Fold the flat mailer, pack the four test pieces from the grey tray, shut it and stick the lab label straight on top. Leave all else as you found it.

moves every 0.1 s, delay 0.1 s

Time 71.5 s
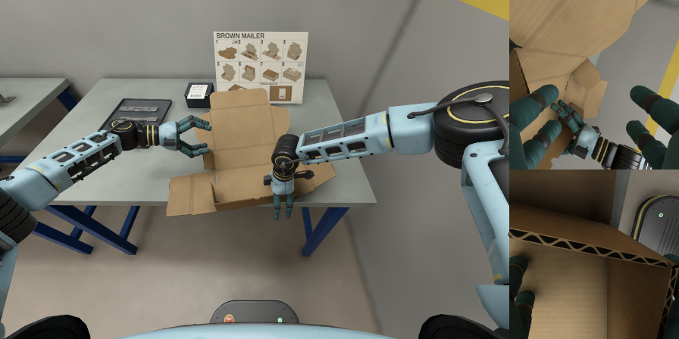C552 R519643332499600503515503401112t518434631i519566631m481566632r481434631e576545302 L461611368591529529520407532061t519539631i519461631m481461631r481539631e394575280 E500552

Ri500499500 L509501475516500501500
L506501473517501502500
Rt500504501m500500499 L505501473514502502500i500497499
L504502474511503501500
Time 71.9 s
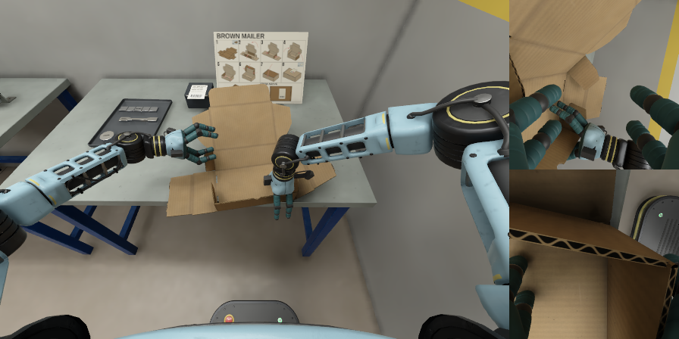C552 R519643332499600503515503401112t518434631i519566631m481566632r481434631e576545302 L465612361591524533519404518059t519539631i519464631m481461631r481539631e390577274 E500552

L504502474506505501500i500495499
L504503474503506500500i500495500
Rm500501500 L503504474501507500500i500494500
Rt499503502 L503506474500507500500
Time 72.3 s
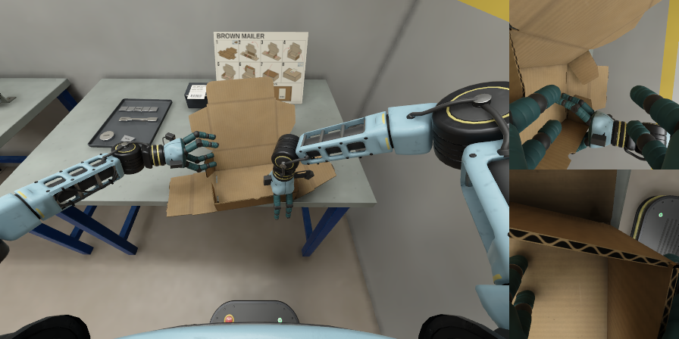C552 R519643332499600503515503401112t519434631i519566631m481566631r481434631e576545302 L467612353592523532521403508060t519539631i519463631m481461631r481539631e386577269 E500552

L503508475500507500500
L503510476500508500500i500496500
L503511480500507499500
Ri500501500m500499501 L503512484499506499500
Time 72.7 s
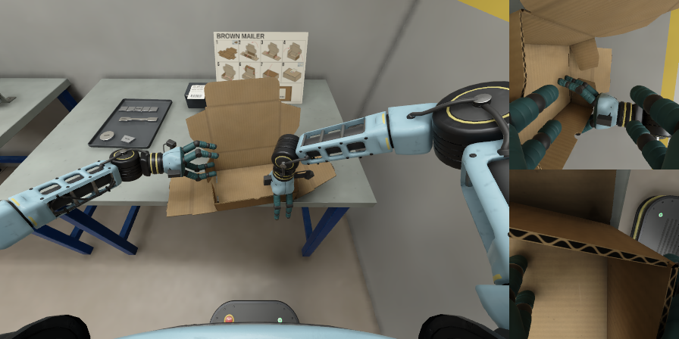C552 R519643332499600503515503401112t519434631i519566631m481567631r481434631e576545302 L468614345594523525522403506062t519539631i519461631m481461631r481539631e385577266 E500552

L505511489
L508509494500503500500
L511508498m500498500
Ri500499500r500510503 L513507500i500494500m500495500
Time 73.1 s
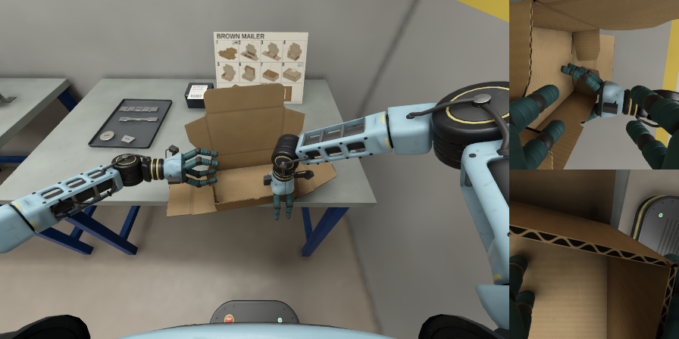C552 R519643333499600503515503401112t519434631i519567631m481566631r481434631e576545303 L469617341595522521522402505060t519539631i519462631m481465631r481539631e385578266 E500552

L513507501m500492500
Rt499504501 L512507502i500491501m500490501
L509507502m500488500
Li500488500m500485500
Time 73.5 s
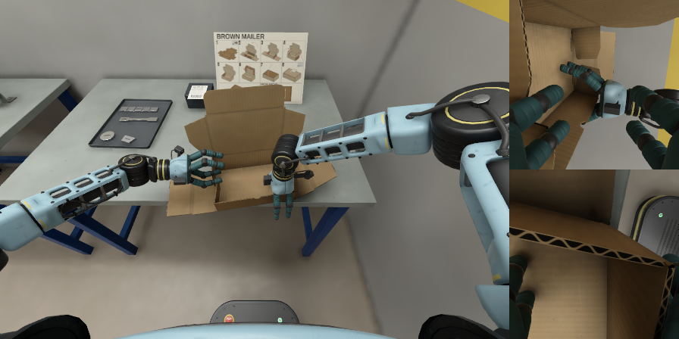C552 R519643333499600503515503401112t519434631i519566631m481566632r481434631e575546303 L472618342595523520522403504057t519539631i519466631m481469630r481539631e386579268 E500552

Li500486500m500484500
Li500485499m500483500
Li500484499m500481500
Li500483499m500480500
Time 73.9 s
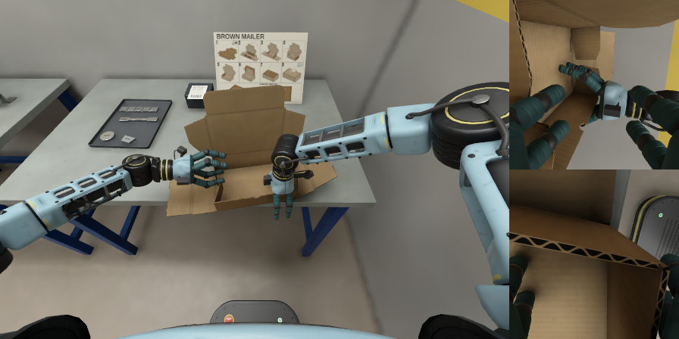C552 R519643333499600503515503401112t518434631i519566631m481566632r481434631e575546303 L474618342595522520522403504056t519539631i519467631m481468631r481539631e387580268 E500552

Li500483499m500479499
R500501498t500508501i500494500m500494499r500511501 Li500482499m500478499
R500483501t500513500i500488500m500488499r500514500 Li500482498m500478498
R500460504 Li500481498m500477498
R502440505t500512500i500489500m500489500r500512500 L498506501m500476498
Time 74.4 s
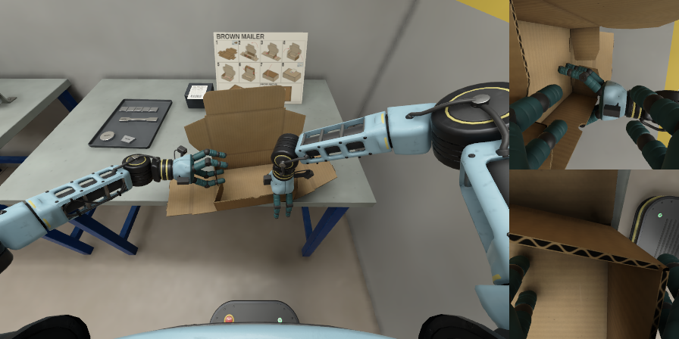C552 R519643333499600502515502401105t518439631i519561632m481561632r481439631e575545303 L474618342595522520522403504058t519539631i519464632m481466631r481539631e387580268 E500552

R506431504498498500500t500512500i500489500m500488500r500511500 L498506501500500500500i500480497m500476497
R517436501499490501500t500512500i500489500m500488500r500512500 Lm500475497
R528446499500480503500t500510500i500489500m500488500r500511500 Lm500475497
R538462496500471505500t500505500i500496500m500495500r500504500 Li500481498m500475497
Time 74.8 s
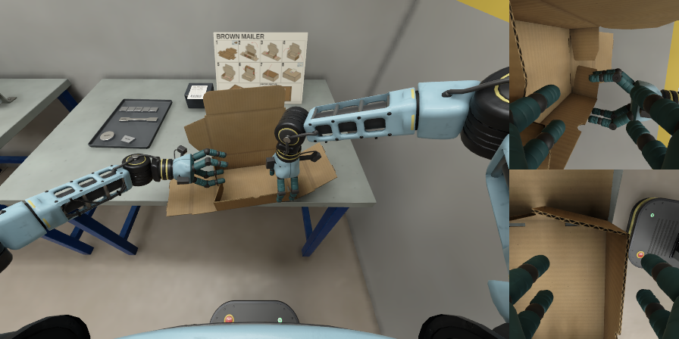C552 R520626334499600500516500401080t518453631i519549632m481549631r481452631e581536300 L474618342595522520522403505060t519539631i519463631m481464631r481539631e387580268 E500552

R543475495501465506500t500503500i500496500m500495500r500504500 Lm500475496
R545485495501461506500t500504500i500494500m500494500r500507500 Li500481498m500474496
R545489496501460506500t500514498i500479497m500479497r500522497
R545492497502460508500t500503500i500496500m500495500r500505500e540509469 Lm500474496
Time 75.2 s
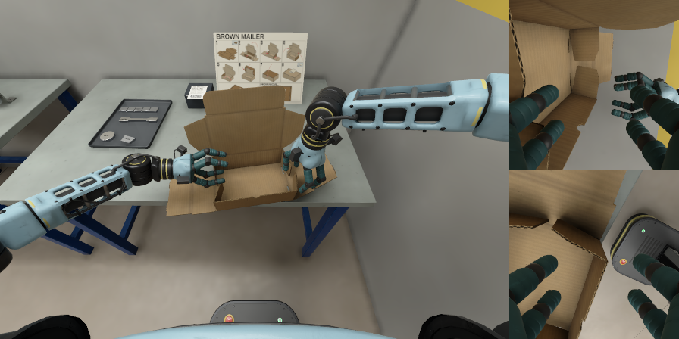C552 R533613333493600500550504413064t518461631i519541632m481540631r481461631e596534291 L474617342595523520522403505061t519539631i519461631m481463631r481539631e386580268 E500552

R545494499503461510500t500496500i500503500m500504500r500495500 Lm500474496
R545498504505462513500
R545502508507464515500 Lm500473496
R545505512508465518500
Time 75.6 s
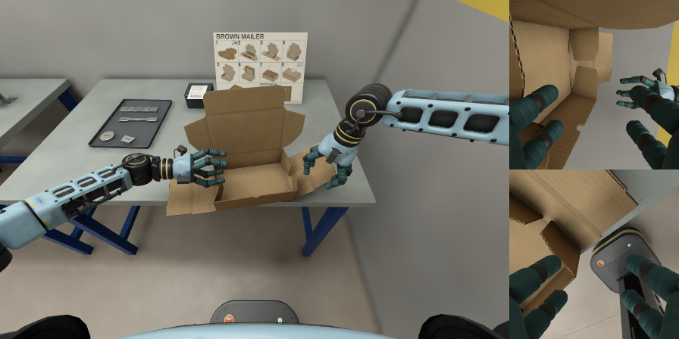C552 R547611332482598498580513442058t518463631i519537631m481536631r481464631e609538281 L474617342595523520522403505062t519539631i519461631m481463631r481539631e386580269 E500552

R545507513509466519500
R545508515509467521500 Lm500472495
R543511514510468522500
R538517514509471525500 Li500482498
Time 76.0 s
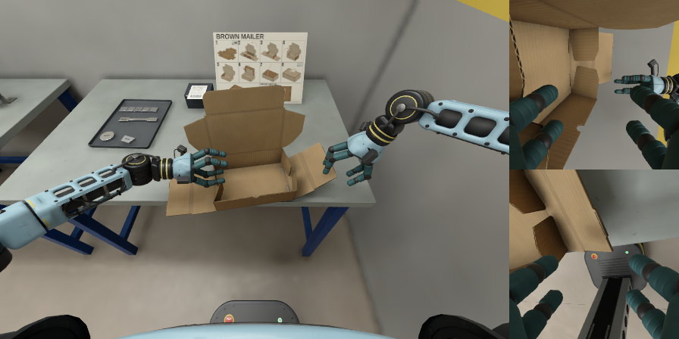C552 R559612335466594497591532473062t518461631i519539631m481538631r481462631e616545273 L474617342595523520522403505062t519539631i519461631m481462631r481539631e386580269 E500552

R530525512507476529500 Lm500472495
R518535509505481533500 L496509500
R505544507503486533500
R491545503502492525500 Li500483498m500472495
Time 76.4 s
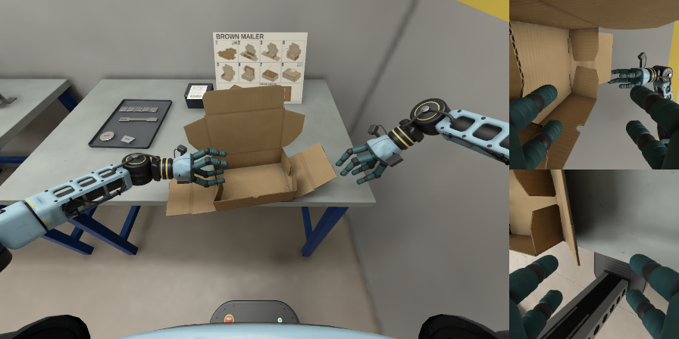C552 R570618339442581489581558503062t518461631i519539631m481539631r481461631e616553274 L474617342595523520522403505063t519539631i519460631m481462631r481539631e386580269 E500552

R481540500502496515500
R481527498
Li500483498
hold
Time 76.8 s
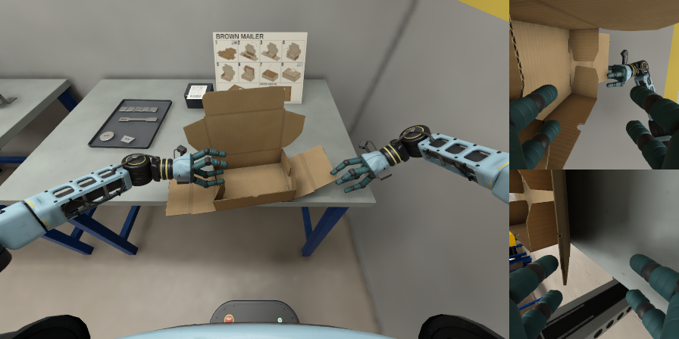C552 R568631340424563484562578511062t518461631i519539631m481539631r481461631e610564280 L474617342595523520522403505062t519539631i519460631m481460631r481539631e386580268 E500552

hold
Li500484498
Lm500475495
R499499501t500505500i500494500m500495500r500505500 Lm500475496
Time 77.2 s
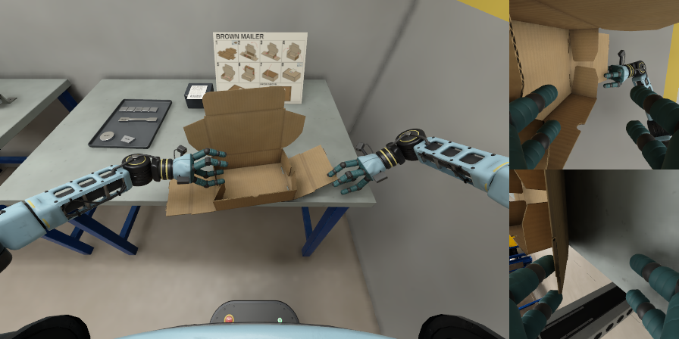C552 R566633339424563485561578512062t518461631i519539631m481539631r481461631e610564280 L474617342595522520522403505062t519539631i519460631m481460631r481539631e386580268 E500552

R505493502500500501500i500490500e500496501
R511487504499500503500t500505500i500495500m500495500r500505500e498495504
R518485505499500503500t500505500i500495500m500495500r500505500e498497503
R520489505499500504500t500505500i500497500m500495500r500505500e496502504 Lm500476496
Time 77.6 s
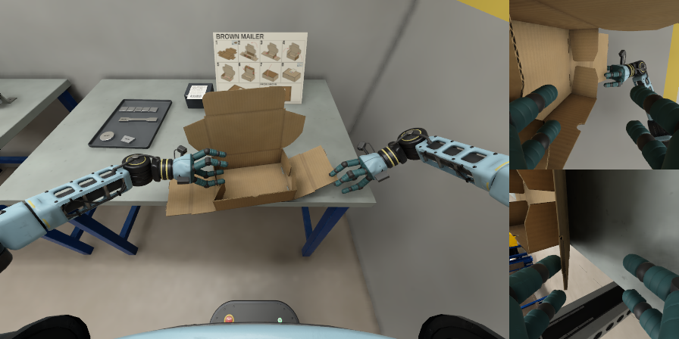C552 R568631340423562485561579512051t518466631i519532631m481535631r481465631e610563280 L474617342595522520522403505062t519539631i519460631m481460631r481539631e386580268 E500552

R517501504499500503500t500502500i500495499e492507508
R510513503499500503500t500510498i500482496m500483497r500517497e488513510 Li500485498
R498520501499500503500t500504500i500493499m500494499r500506499 Li500485499
R488520499t500500501i500503500m500501500r500499500
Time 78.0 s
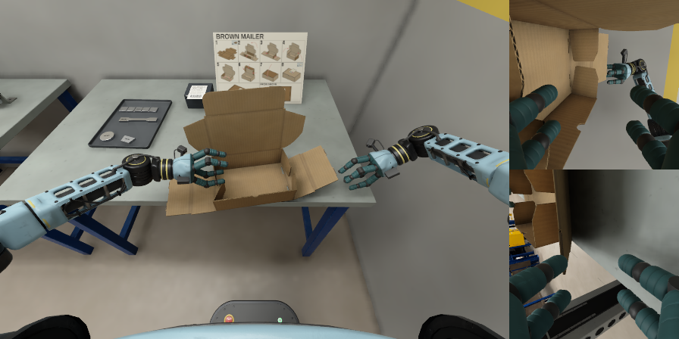C552 R574630341421559484558581511039t518471631i519526631m481528631r481472631e608565282 L474617342595522520522403505062t519539631i519460631m481460631r481539631e386580268 E500552

R483515498500500502500t500496501 Lm500477497
R482509497i500507501
R487503498
R492501499 Li500485498
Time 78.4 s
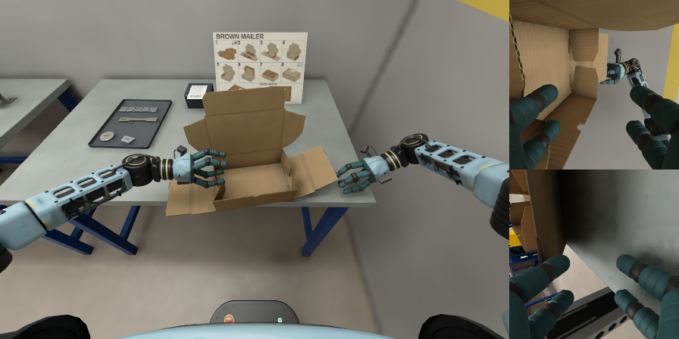C552 R570635341419556484555583511041t518471631i519528630m481528631r481472631e606568283 L474618342595522520522403505062t519539631i519461632m481460631r481539631e386580268 E500552

hold
Lm500477497
hold
hold
R490490501500499497500t500489500i500510500m500510500r500490500
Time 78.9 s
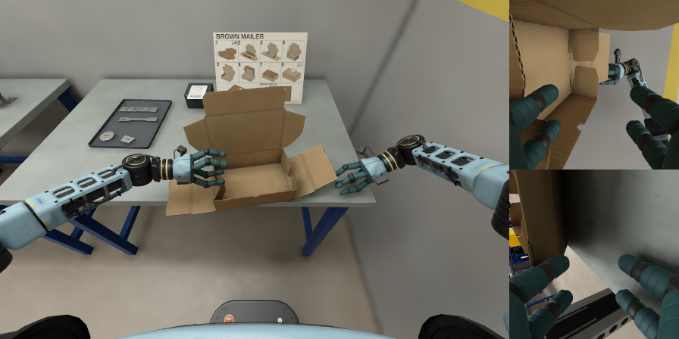C552 R569636340419556484555583511042t518471631i519529631m481529631r481471631e606568283 L474618342595522520522403505061t519539631i519461631m481461631r481539631e386580268 E500552

R482480502501498494500t500487500
R475472503501497492500t500488500m500509500r500491500
R473470503502496491500t500497500
R471471506503496489500t500501500 Lm500478496
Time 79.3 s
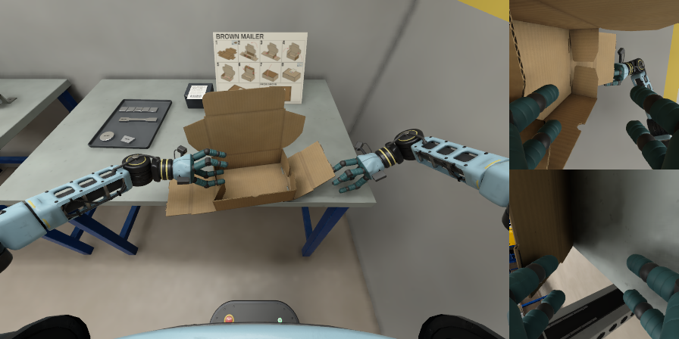C552 R565631341422560483559580512061t518460631i519537631m481537631r481463631e608564282 L474618342595522520522403505061t519539631i519461631m481460631r481539631e386580268 E500552

R469473509503495487500
R467474512504495486500 Li500484497
R465476513505496485500
R464479513507502484500e494475509
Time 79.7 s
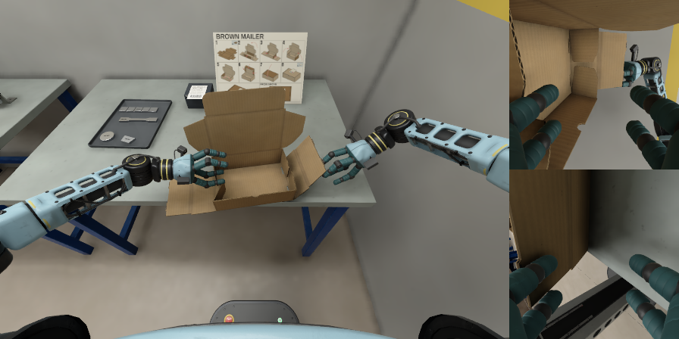C552 R556623343431570481568571518062t518461631i519538631m481539631r481461631e608558283 L474618342595522520522403505061t519539631i519461631m481461631r481539631e386580268 E500552

R463482512510508484500e497473503
R462485511513513484500 Lm500478497
R462487510515516484500
R462491509519518487500
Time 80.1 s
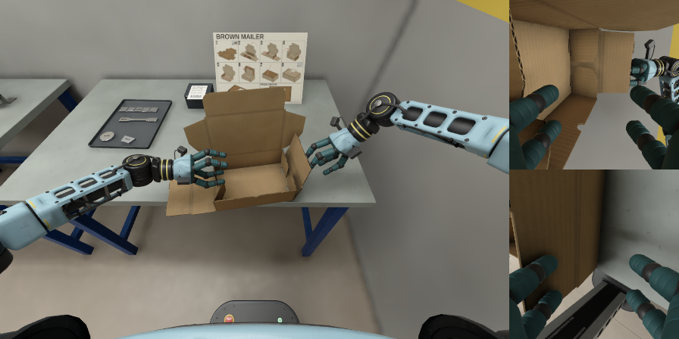C552 R545618347444582492580556520062t518461631i519539631m481539631r481461631e606550285 L474618342595522520522403505061t519539631i519462630m481461631r481539631e386580268 E500552

R462495508523518490500 Li500483499
R463501505527517494500
R464506503529514497500e495486502
R466514501529511498500e494504506
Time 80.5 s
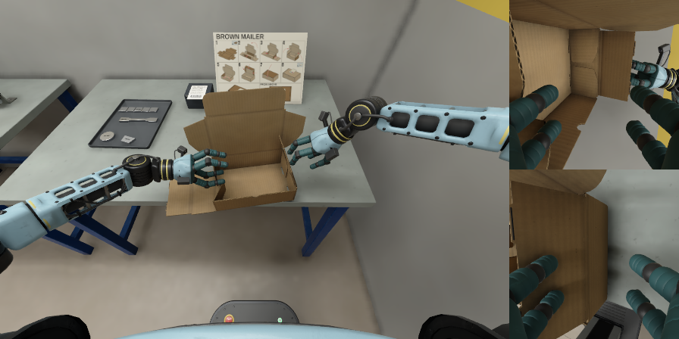C552 R535616351457588521590540514062t518461631i519539631m481539631r481464631e605542285 L474618342595522520522403505062t519539631i519461631m481461631r481539631e386580268 E500552

R467522502527509498500r500495501e492522511
R473529504523507495500
R480533506519505491500r500494501
R491535506515503484500
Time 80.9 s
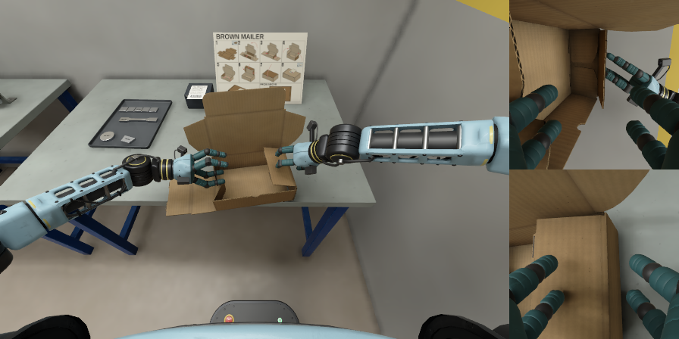C552 R526621352464579550593533515062t518461631i519539631m481539631r481462631e603545288 L474618342595522520522403504062t519539631i519460631m481461631r481539631e386580268 E500552

R501534505511502478500
R504526504507502481500
Rr500501500
R502508502502501494500r500502500 Li500485498
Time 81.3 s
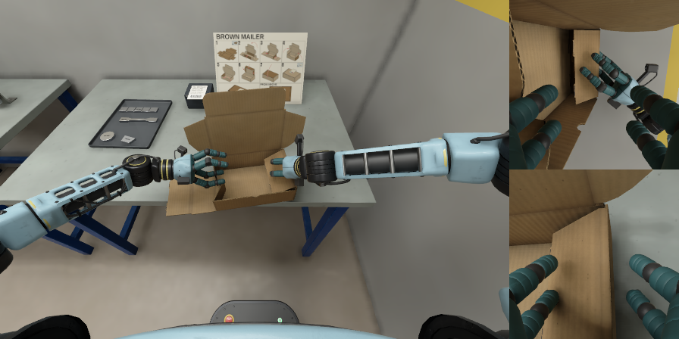C552 R525631354479577561598514516062t518461631i519539631m481539631r481457631e597552294 L474618342595522520522403505062t519539631i519461631m481461631r481539631e386580268 E500552

R501503501r500503500 Lm500479497
Rr500504500
Li500484499
Rr500505500 Li500484499
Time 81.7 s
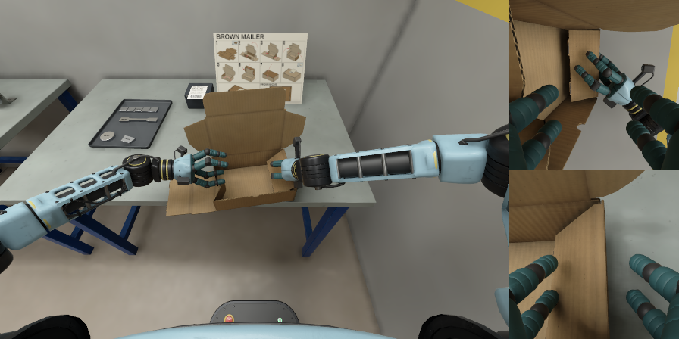C552 R525633354483576562598509515062t518461631i519539631m481539631r481458631e595553295 L474618342595522520522402505062t519539631i519461631m481461631r481539631e386580268 E500552

hold
Rr500505500e499497502
Rr500506500e493488504
R499501501e487479507
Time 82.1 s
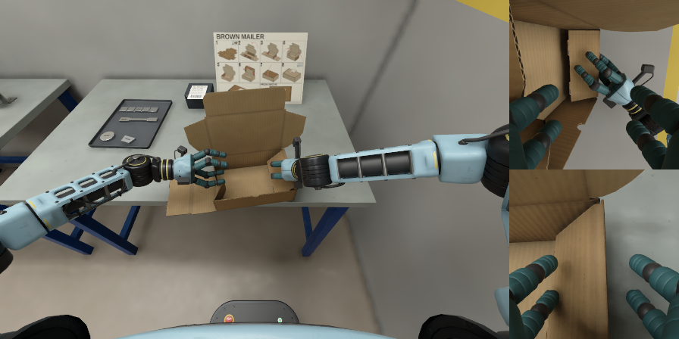C552 R525633354484576562598509515062t518461631i519539631m481539631r481458631e595553295 L474618342595522520522402505062t519539631i519461631m481461631r481539631e387580268 E500552

Rr500506500e481471509 Li500484498
R500501502t500505500i500495500m500495500r500501500e481472508
R501502504r500499500e482478507
R502502507500500498500t500505500i500495500m500495500e484486506 Lm500479498
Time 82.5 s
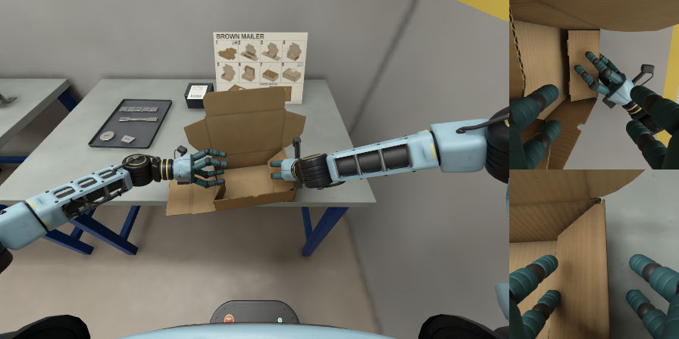C552 R525633354483576562598509516060t518461631i519538631m481538631r481460631e591545297 L474618342595522520522402505061t519539631i519461631m481461631r481539631e386580268 E500552

R502503509501500497500t500505500i500495500m500495500
R502503510501501496500t500505500i500495500m500495500r500501500
R501503510t500505500i500495500m500495500r500501500 Lm500480497
R501503510501501497500t500505500i500495500m500495500r500501500
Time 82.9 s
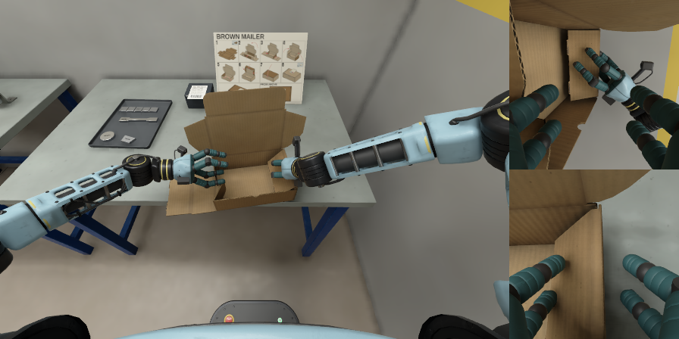C552 R526633356484576563598507516049t518467631i519533631m481533631r481456631e587542298 L474618342595522520522402505061t519539631i519461631m481461631r481539631e387580268 E500552

R501503510501500497500t500505500i500495500m500495500
R502503510501500497500t500505500i500495500m500495500r500501501
R502503511501500497500t500500499i500495500m500495500
R502503511501500497500t500499500i500495500m500495500 Li500484497
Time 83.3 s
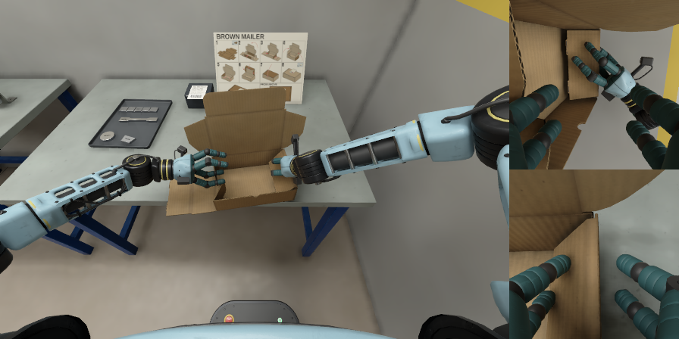C552 R526634359487576564599504515038t518472631i519527631m481527631r481455631e585542299 L474618342595522520522402505061t519539631i519461631m481461631r481539631e387580268 E500552

R502503511501501497500i500495500m500495500
R502503510i500495500m500495500r500500499
Ri500495500m500495500 Li500483498
Rt500501500i500495500m500495500
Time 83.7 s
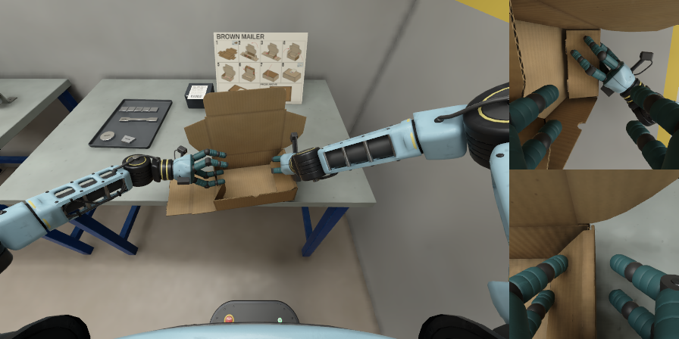C552 R527635362489576564599501515035t518470631i519522631m481522631r481454631e583542300 L474618342595522520522402505061t519539631i519461631m481461631r481539631e387580268 E500552

R501502502500500499500i500495500m500495500
Rt500501500i500495500m500495500r500500501
Ri500495500m500495500
R501503501501500499500t500501500i500495500m500495500r500501501
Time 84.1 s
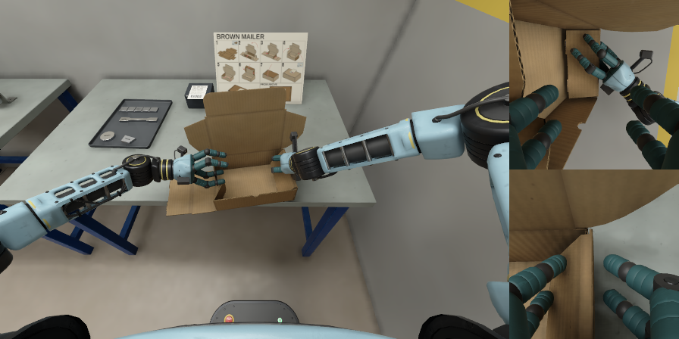C552 R527635363490576565599500515030t518469631i519515631m481516631r481453630e583543300 L474618342595522520522403505061t519539631i519461631m481461631r481539631e387580268 E500552

R502505500504501500500i500495500m500495500 Li500483499
R502507500507501501500i500495500m500495500r500501500
R502509499509500501500t500501500i500495500m500495500
R501510499510500501500i500495500m500495500e500511501
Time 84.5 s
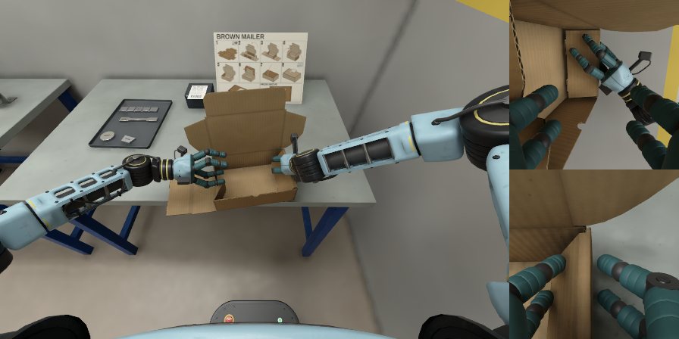C552 R528635363490573567599500515025t519468631i519510631m481510631r481453631e584544300 L474618342595522520522402505062t519539631i519461631m481461631r481539631e387580268 E500552

R500511498509501501500i500496500m500495500e480497507
R500508499508501501500t500506498i500495497m500495497r500508500e470486509
R501506499505501500500t500512497i500488493m500488493r500517499e471485508
R501506500502500499500t500517496i500483489m500483489r500525498e484492504 Lm500481497
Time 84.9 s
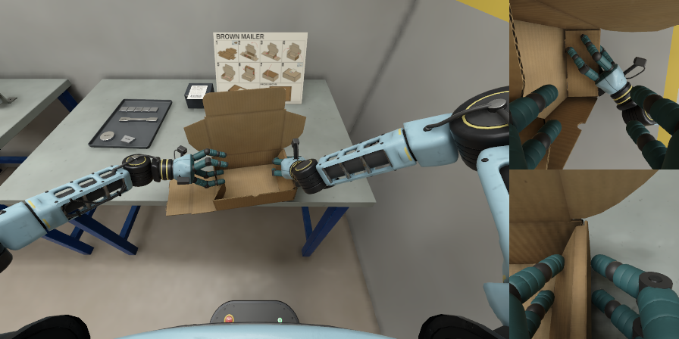C552 R528637363489567574599500515021t519468631i519505631m481505631r481454631e581544301 L474618342595522520522403505062t519539631i519460631m481460631r481539631e386580268 E500552

R502505501496500498500i500485491m500485491r500520498e495497501
R501503501492500498500t500515497i500484492m500484492r500518498e500495499
hold
hold
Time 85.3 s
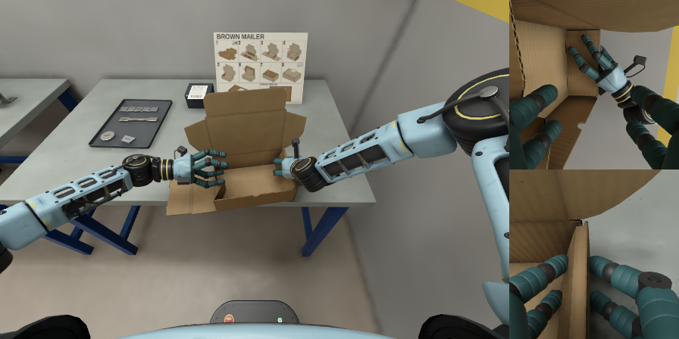C552 R528637363489568572599500515013t519472630i519501628m481501628r481463631e577540302 L474618342595522520522402505062t519539631i519460631m481461631r481539631e387580268 E500552

Rm500485491
hold
R500504501498500500500 Li500485498
hold
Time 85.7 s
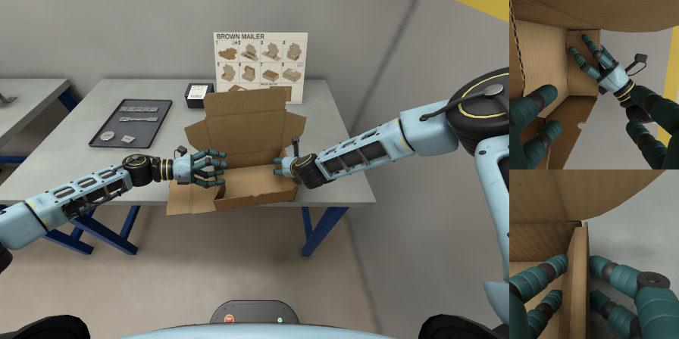C552 R528637363489571570599500515013t519472630i519501629m481501629r481463631e578540302 L474618342595522520522403505062t519539631i519460631m481461631r481539631e387580268 E500552

hold
hold
R500501501498500499500t500517496i500482489m500481487r500522496
R499500501497500498500t500525491i500472479m500472477r500535490e499498500
R499498501496500498500t499526491i500471478m500470476r500536489e502498499
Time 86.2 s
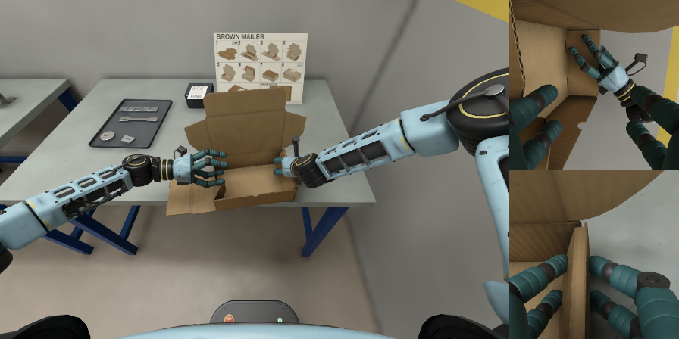C552 R528637363489571569599501515013t519472630i519501629m481501629r481463631e578540302 L474618342595522520522403505062t519539631i519460631m481461631r481539631e387580269 E500552

R498496501496501499500t499526491i500471478m500470476r500536489 Li500485498
Rt499518495i500477484m500477483r500520495
Rt500516495i500481486r500509497 Li500486498
R498498500498500500500t500519494i500478484m500477482r500513496
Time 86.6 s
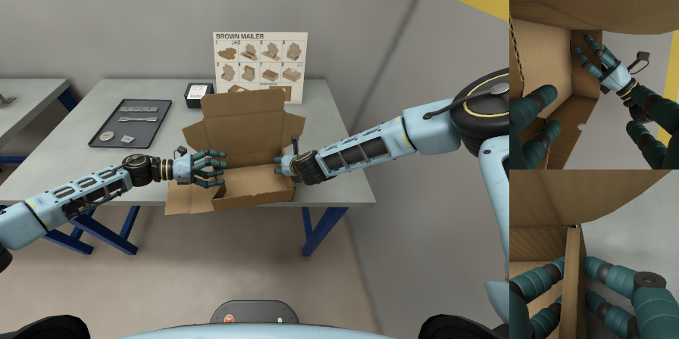C552 R528636363490573567599500515003t518477629i519496626m481497627r481477630e578539301 L474618342595522520522403505063t519539631i519460631m481461631r481539631e386580268 E500552

Rt500522492i500476481m500475478r500518494
Li500487498
hold
hold
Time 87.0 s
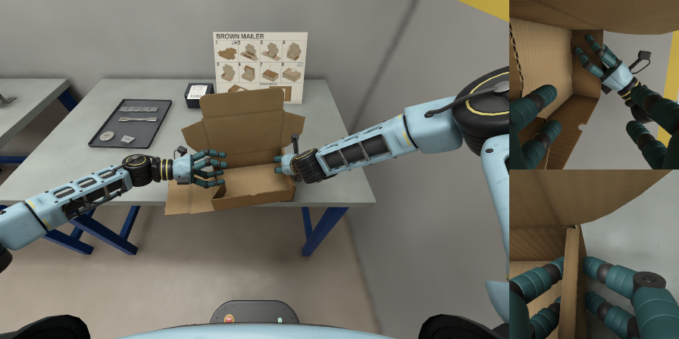C552 R528636363490574566599500515003t518477629i519496626m481497627r481477630e578539301 L474618342595522520522403505063t519539631i519460631m481461631r481539631e386580268 E500552

Rt500517495i500482488m500481485r500510497e503504500
Rt500513496i500486491m500484488r500505498e509510499 Li500488499
R498501500t500510498i500491495m500489492r500499500e513514498
R498502499501500500500t500509498i500492495m500490493r500497500e516519497 Lm500481498
R498503498503500501500t500508499i500494497m500490494r500497501e515521497
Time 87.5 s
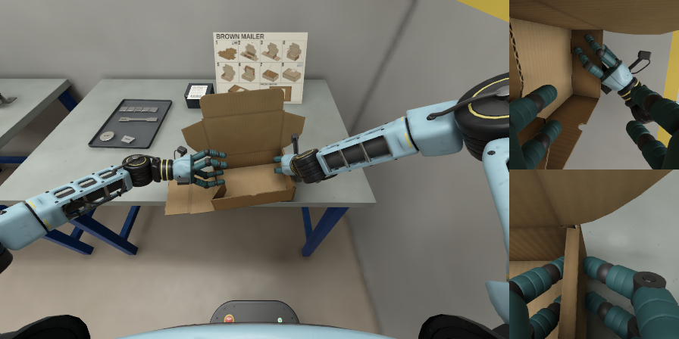C552 R528636363490574566599500515004t518477629i519497627m481497627r481476630e580541300 L474618342595522520522403505063t519539631i519460631m481461631r481539631e386580268 E500552

R499504498505500501500t500507499m500492495r500497501e513520497
R499505498506501501500i500495498m500494496r500502500e512521497
R500505497507501501500m500495497e510521497 Li500489500
R499505497507500502500t500506498i500495497r500502499 Li500490500m500482498
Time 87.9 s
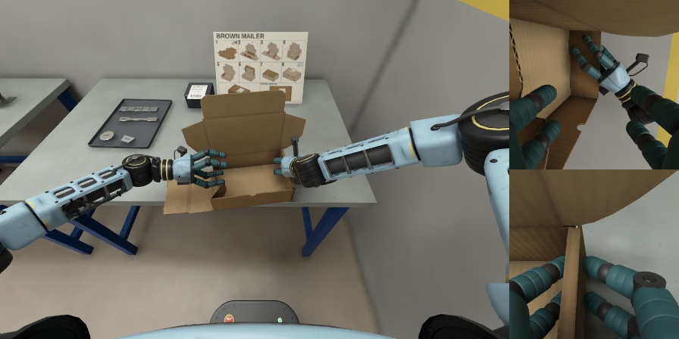C552 R528637362490572569599500515005t518476630i519497627m481497627r481473631e585547299 L474618342595522520522403505063t519539631i519460631m481460631r481539631e387580268 E500552

R495507495506500502500i500495497r500500499e490501504
R496507495505500501500e466478511
R499506497504500500500t500506499i500495497m500496498r500499500e460472512 Li500491499
Ri500493496m500494497e470479508 Li500492499m500483498
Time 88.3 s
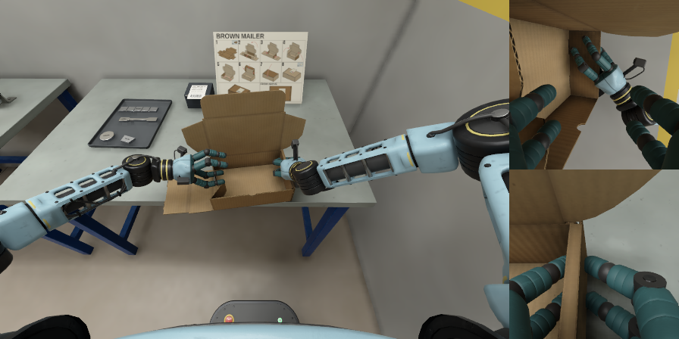C552 R527637362489566574599500514005t518477629i519498628m481498627r481474630e583548300 L474618342595522520522403505064t519539631i519459631m481460631r481539631e386580268 E500552

Rt500505499
Li500492499
Ri500494496 Li500492499m500484498
Rm500495497 Li500493499
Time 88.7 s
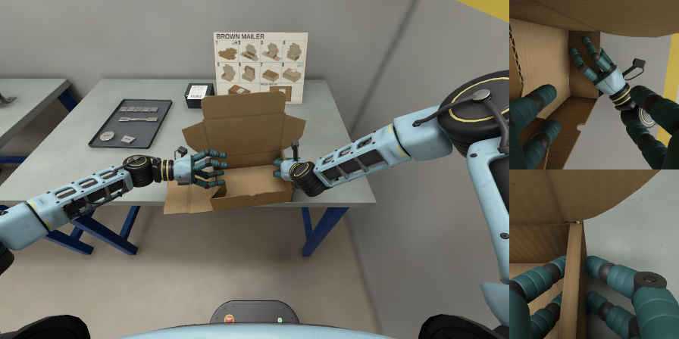C552 R528638362489566574599500514005t519477630i519498628m481498627r481474630e577541302 L474618342596522520521402504063t519539631i519459631m481460631r481539631e387580268 E500552

hold
Lm500484498
R500500500500500500500
Li500493499m500485498
hold
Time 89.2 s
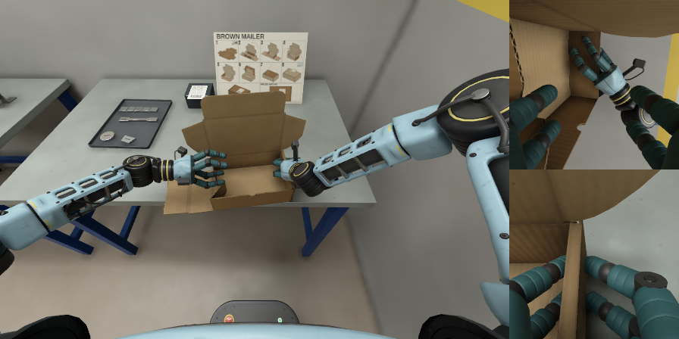C552 R528638362490566574599500514005t519477630i519498628m481498627r481474630e576541302 L474619342596522520521402505062t519539631i519460631m481460631r481539631e387580268 E500552

hold
R500500500500500500500
Li500492500
Lm500485499
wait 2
Rt500503499i500497498m500497498
Rt500501500i500499500m500499500
Rt500498500i500502500m500502500r500498500
Rt500496500i500504500m500504500r500496500
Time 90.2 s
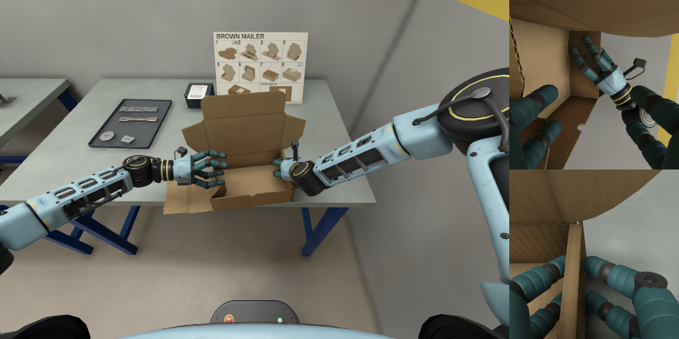C552 R528637362490567574599499514006t519476630i519498628m481498627r481474630e576540302 L474619342596522520521402505062t519539631i519461631m481460631r481539631e387580268 E500552

Rt500490500i500516501m500516501r500490500
Rt500479501i500537503m500538503r500477501
Rt500485501m500535503r500475500
Rt500495501i500525502m500526502r500478499 Lm500486499
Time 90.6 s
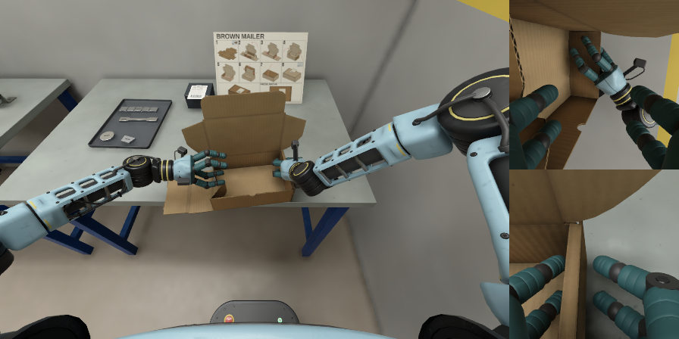C552 R528637362490567574599500514032t519465631i519513630m481512629r481464630e576540302 L474619342596522520521402505062t519539631i519461631m481460631r481539631e387580268 E500552

Rt500503500i500512500r500485498
Ri500506500
Rr500497500
Rr500501500
